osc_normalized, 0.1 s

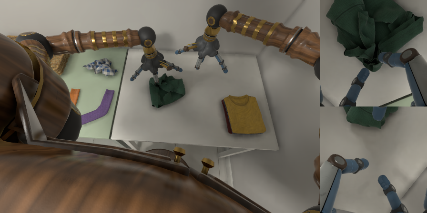R 712 28 184, 0 0 -100, 100 -10 0, 35, tips 0 -28 179, 146 0 158, 0 27 179, -146 0 157. L 577 243 122, 3 -13 -99, -87 -49 4, 34, tips 0 27 179, 146 0 158, 0 -26 179, -146 0 158. Base. Camera 94 25 870, 38 15 -91, 37 -93 0

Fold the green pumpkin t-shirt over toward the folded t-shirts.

[0.000, 0.000, 0.000, 0.000, 0.000, 0.000, 0.64, 0.000, 0.000, 0.000, 0.000, 0.000, 0.000, 0.000, 0.000, 0.000, 0.000, 0.000, 0.000, 0.038, -0.013, -0.020, 0.001, -0.009, 0.027, 0.66, 0.000, 0.000, 0.000, 0.000, 0.000, 0.000, 0.000, 0.000, 0.000, 0.000, 0.000, 0.000, 0.000, 0.000, 0.000]
